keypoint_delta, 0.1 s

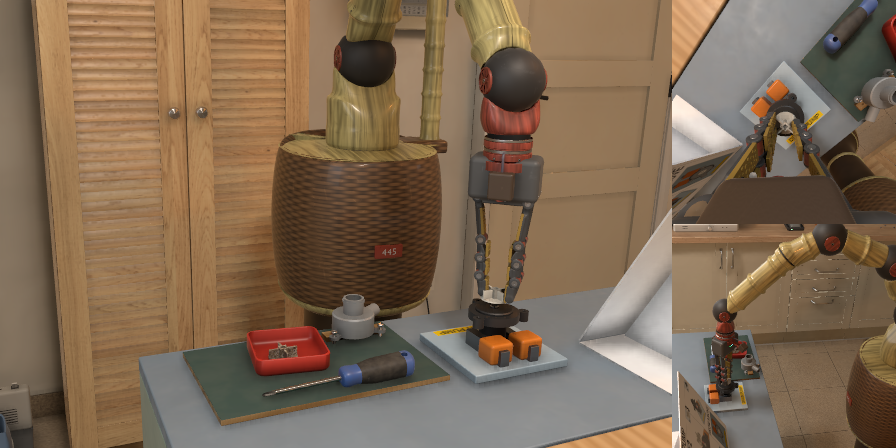R 232 336 969, 1 100 1, -93 0 36, 25. Base. Camera 445, 0 26 97, 100 -2 0

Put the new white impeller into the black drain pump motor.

R500508501494499503505499498 B500500500
